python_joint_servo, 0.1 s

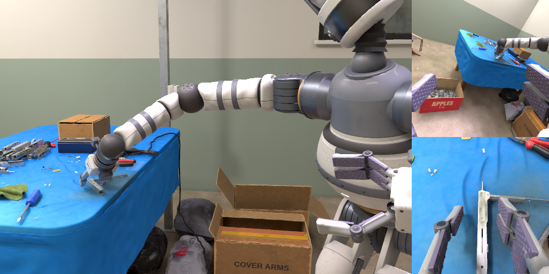R joints 106 62 65 64 48 74 112, 434 -674 31, -1 -78 -63, -100 1 0, 52. L joints 147 85 33 134 16 -20 81, 358 118 212, 37 -92 -12, -83 -39 39, 120. Torso joints 389. Camera 818 420 415, -59 -78 -22, -79 61 0
right.servo_j([1.850, 1.086, 1.132, 1.119, 0.831, 1.287, 1.950])
right.gripper.move(0.052)
left.servo_j([2.567, 1.475, 0.570, 2.347, 0.274, -0.352, 1.417])
left.gripper.move(0.120)
torso.move(0.389)

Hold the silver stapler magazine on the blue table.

right.servo_j([1.834, 1.076, 1.130, 1.103, 0.834, 1.273, 1.957])
left.servo_j([2.566, 1.474, 0.571, 2.346, 0.276, -0.351, 1.415])
